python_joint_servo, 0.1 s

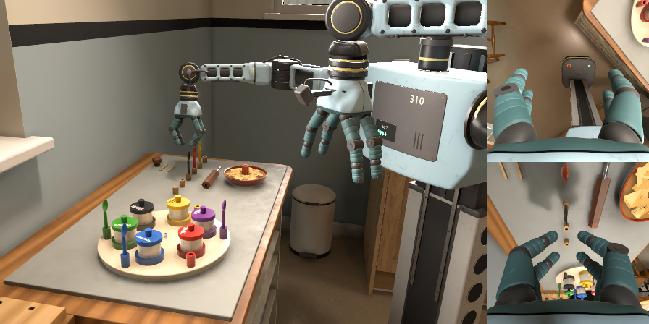R joints 88 91 -89 66 -78 86 15, 391 -627 154, 13 16 -98, -77 64 0, 27, tips 19 -21 131, 19 22 131, -19 21 131, -19 -21 131. L joints 143 37 -119 105 -50 87 -34, 411 139 335, 0 0 -100, 0 -100 0, 112, tips 19 66 131, 19 -66 131, -19 -66 131, -19 66 131. Torso joints 667. Base. Camera 864 659 561, -44 -83 -33, -89 46 2
right.servo_j([1.532, 1.585, -1.546, 1.159, -1.359, 1.504, 0.258])
right.gripper.move(0.027)
right.move_thumb(0.019, -0.021, 0.131)
right.move_index(0.019, 0.022, 0.131)
right.move_middle(-0.019, 0.021, 0.131)
right.move_ring(-0.019, -0.021, 0.131)
left.servo_j([2.493, 0.649, -2.082, 1.841, -0.869, 1.521, -0.588])
left.gripper.move(0.112)
left.move_thumb(0.019, 0.066, 0.131)
left.move_index(0.019, -0.066, 0.131)
left.move_middle(-0.019, -0.066, 0.131)
left.move_ring(-0.019, 0.066, 0.131)
torso.move(0.667)
base.move(0.000, 0.000, 0.000)

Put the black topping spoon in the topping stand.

right.servo_j([1.520, 1.577, -1.555, 1.139, -1.356, 1.486, 0.242])
right.move_index(0.019, 0.021, 0.131)
